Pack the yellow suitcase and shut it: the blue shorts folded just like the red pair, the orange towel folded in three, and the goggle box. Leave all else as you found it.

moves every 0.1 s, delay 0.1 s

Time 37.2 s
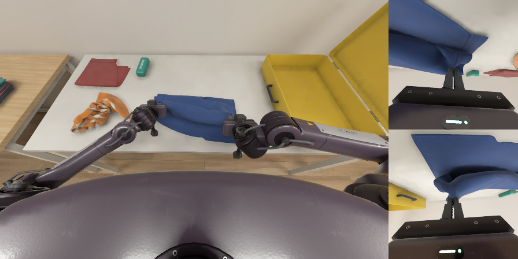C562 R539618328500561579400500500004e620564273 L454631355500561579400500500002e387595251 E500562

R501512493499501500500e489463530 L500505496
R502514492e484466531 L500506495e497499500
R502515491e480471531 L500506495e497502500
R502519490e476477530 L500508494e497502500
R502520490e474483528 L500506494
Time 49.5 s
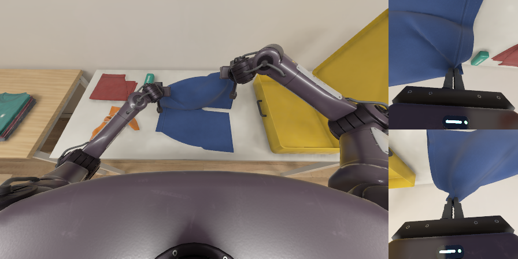C562 R540608384501567575400500500004e604570290 L454639389500567574400500501002e407604270 E500562

R501502487 L498503492
R501503485 L498504490
R501504484499500500500 L498505489
R500506482 L498506489
R500509482500500500500 L499508489500500499500
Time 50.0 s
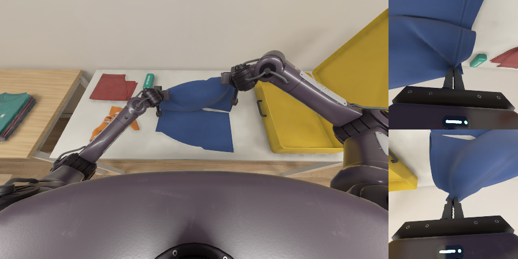C562 R541611377500567574400500500004e607571287 L453642384500567575400500500002e404604267 E500562

R500512483 L499510489
R500515482501500500500 L499510489
R500518483 L500511489501500500500
R500520484 L500512490
R500521485501500500500 L500512491
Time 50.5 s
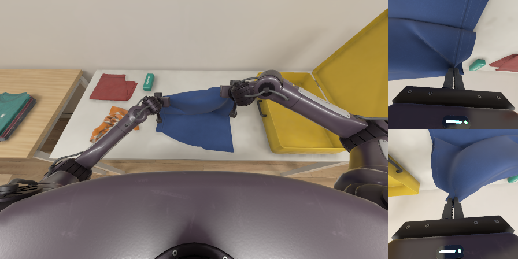C562 R541620368500566575400500500004e612573281 L453648379501566575400500501002e402604263 E500562

R500522485 L500512491501500500500
R500523485501500500500e506498493 L500512490
R499523485 L500512491
R500523486501500500500 L500512491501500500500
R500524486 L499511491e497499499
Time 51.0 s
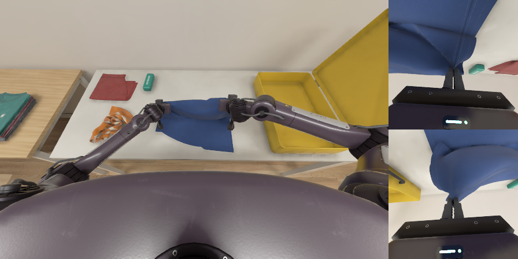C562 R541634360500565576400500500004e615573276 L453656374501565576400500501002e401604260 E500562

R500522485501500500500 L499510490
R500521484 L499509490501500500500
R500520483501500500500 L500510489
R500519483502500501500 L500509489501500500500
R499519482 L500509489
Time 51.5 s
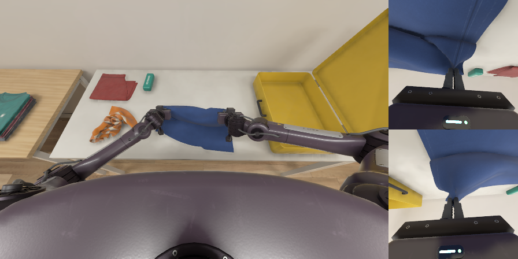C562 R541646352500564577400500500004e615573275 L453661369501564576400500501002e399604258 E500562

R499518482501500500500 L500508489501500500500
R500518481 L500508488
R500518480501500500500e493504507 L500508488501499500500
R499518480502500500500 L500507488502499500500
R500517481 L500507488
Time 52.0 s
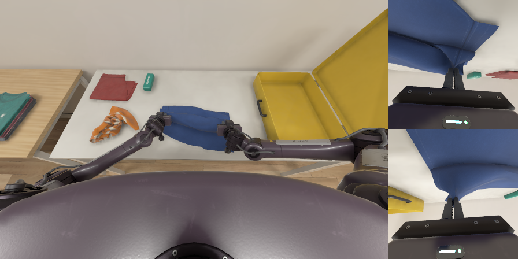C562 R541656342500563578400500500004e613576277 L453666363500563578400500500002e398604255 E500562

R500517480 L499507488501500500500
R500516479501500500500 L500507487
R500516479 L500506488501500500500
R500516479501501500500 L500506489
R499514480e492517495 L500506489
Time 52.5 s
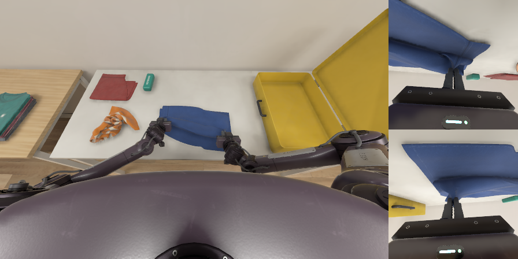C562 R541666331500562579400500500004e608583278 L453671357500562579400500500002e397605252 E500562

R499513481e495515493 L500505490
R500511482e496513491 L500504491
R500509484e498513489 L500504492
R500508487 L499503493
R500506489 L500502494
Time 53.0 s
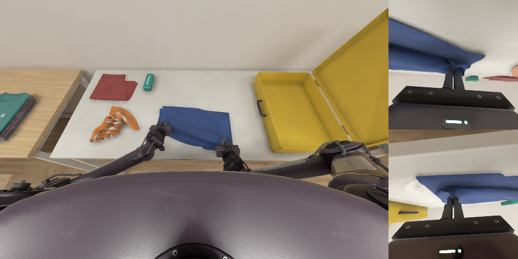C562 R541672323500562579400500500004e606590274 L453673353500562579400500500002e397605250 E500562

R500505491 L500501496
R500503493 L500501497
R500501495
hold
hold
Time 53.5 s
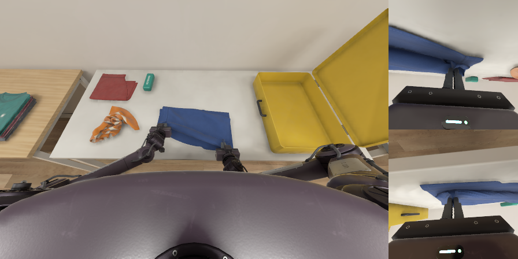C562 R541674320500562579400500500004e605592273 L453674352500562579400500500002e397605249 E500562

L500499499
hold
R500499499500500500530 L500499499500500500531
hold
hold
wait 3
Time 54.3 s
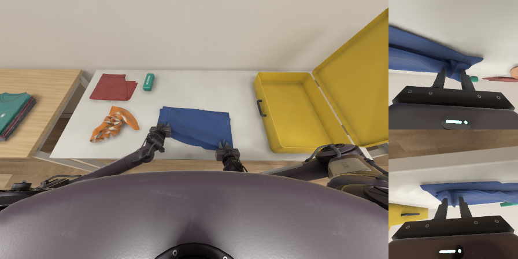C562 R541673320500562579400500500034e605591273 L453674352500562578400500500033e397605249 E500562

hold
R500500499
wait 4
L500499498
R500499495 L500499495
R500498489499500500504e502503492 L500499491500500500504
R501497483e504504486 L499498485499501500500
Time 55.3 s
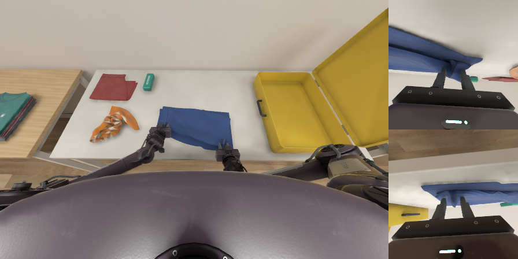C562 R541673318500562578400500500034e605592271 L453674350500562578400500500033e396604248 E500562

R502497480499500500507e505505483 L498496481498501500507
R502495481498500500500e507503483 L497495480498500500500
R503494485497500499511e509499485 L497494481497500500504
R504493491494500500500e513490491 L496493484494500501500
R506491494491500500503 L495491485491500500503
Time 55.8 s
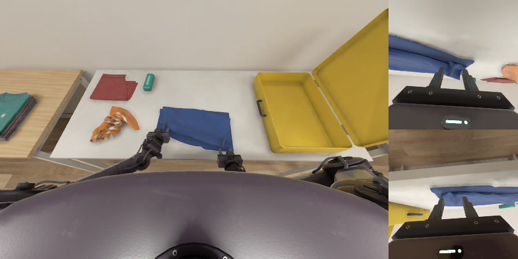C562 R542671310500567574400500500045e610592264 L452671340500567574400500501044e391600244 E500562

R507488497490500500500 L494489486489500500500
R508487496489499500504 L493486486489500500504
R510484497489499500500 L492484486490500500500
R511482497490500500504 L491483488490500500504e492490497
R511483496491500501500 L491483490490500500500
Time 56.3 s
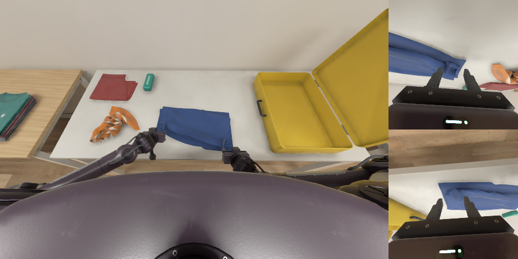C562 R547663308500581559400500500056e622576259 L448663333501580559400500501055e384593241 E500562

R510484497492500501500 L491484493491500500500
R510485498492500500503 L491485493492500500503
R511484498492500500500 L491484495492500500500
R513484498492500500500 L490484495492500500500
R512487498493500500500 L492486496494500500500
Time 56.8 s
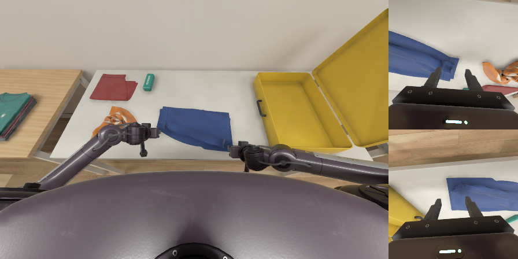C562 R553654308500588547400500500059e627565254 L442654330501588547400500501058e387597241 E500562

R509490498494500500500 L494490498495500500500
R505494498 L497494499
hold
hold
hold
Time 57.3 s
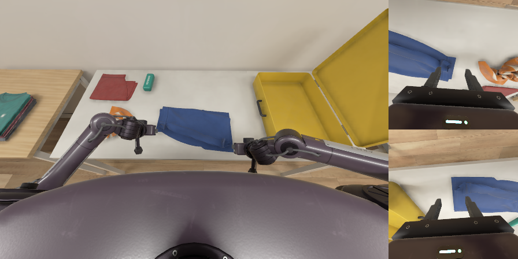C562 R556651308500591542400500500059e627563254 L441651329501590543400500501058e389599243 E500562

hold
hold
R499500499 L500500500
R499500499
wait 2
R498500501499501500503 L502500501499500501503
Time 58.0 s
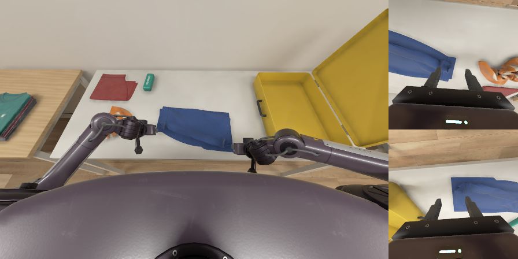C562 R555651308500591542400500500059e627563254 L441652330501590543400500501058e390599243 E500562

R496500503499501500505 L504500503499501501505
R495500506499501500500 L505500505498501500500
R494500507498502500509 L507500506498502500509
R492500508497502500500 L509499508497502500500e509505522
R490500509497503500506 L510500510497502500505e507500528
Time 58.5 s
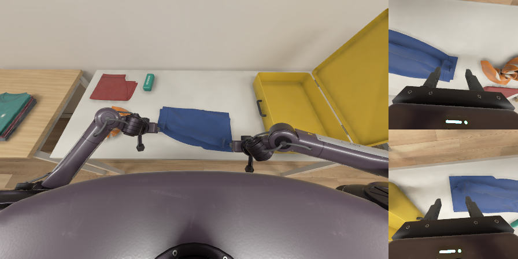C562 R553652311501592540400500502068e623569261 L444652332501592540400500503067e394602251 E500562

R490501511496503500500 L511501512496503501500e506497531
R489502512496503501506 L512502512495503501506e508495532
R488503513495504501500 L513502513495503501500e508492533
R487503513495504500505 L514503513495504500506e506489534
R487504513495504500500e481510525 L513504514495504500500e506487533
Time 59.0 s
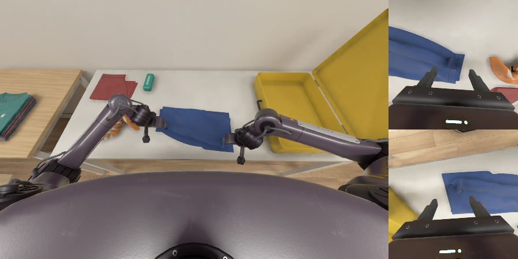C562 R547653318502595532400499509084e614577274 L450653340502595532400499509084e397599268 E500562

R488504513495504501506e483503524 L512504513495504501505e509487530
R488505512495504501500e484498523 L511504512495504501500e511489527
R489506511495504501506e484496523 L511505512495504501506e513491525
R490506511495504501500e484495522 L511505512495503501500e515492523
R490506511495504501506e484495520 L511506511495503500506e516493521
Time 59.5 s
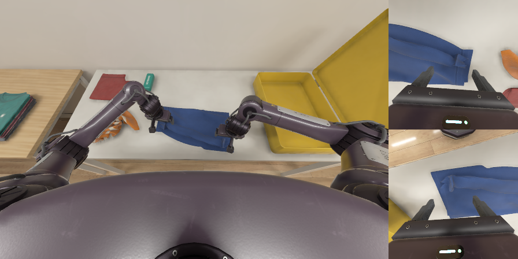C562 R540656325503598522401499517096e606576286 L457656347502598522401498516095e404592282 E500562

R490506511495503501500e484498517 L511507510495504500500e515491520
R491507510495503500505e484499515 L510507510495504501506e515489521
R492507509495504500500e484500513 L509507510495504501500e515488520
R493508509495504501503 L508507509495504501500e516487519
R493508509496503501500 L507508509496503501500e516487518
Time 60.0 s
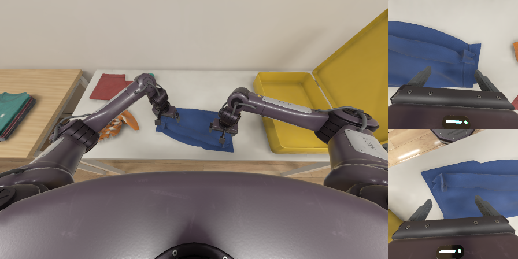C562 R535661331503599512403500524110e597576293 L462661353502599511403499524107e412587293 E500562

R493509509496503501500 L507509509496502501500e518489517
R493511509496502501500 L507511509496502501500e521493514
R493514509497502501500 L506513509497502501500
R494516507497501501500 L506515507497501501500
R495517506497501501500 L505517506497501500500
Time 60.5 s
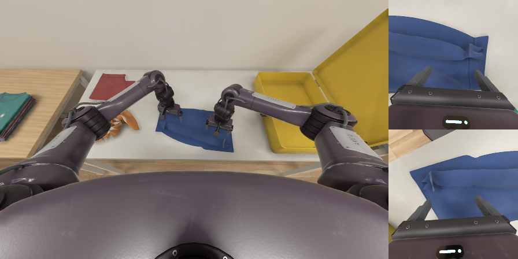C562 R532667336502600504404501528110e590579296 L466667359500600504404499528107e422583300 E500562

R497518504498501501500 L503518504498501500500
R498518501498501501500 L502518501498501501500
R499516498 L501516498
R500513496 L500513496
R501508493 L498507492
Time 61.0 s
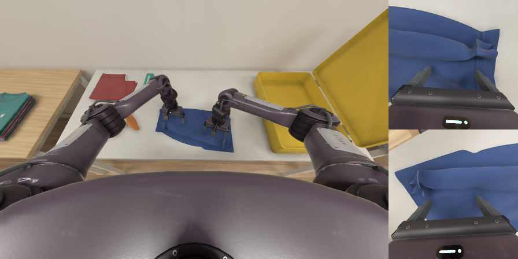C562 R530677338500600500405500530110e586583296 L467677361499600499404500529107e430585301 E500562

R501502490 L498501488
R502499486 L496499486
R502499484 L496500484
R502500484 L496499483
R502500484 L496499483
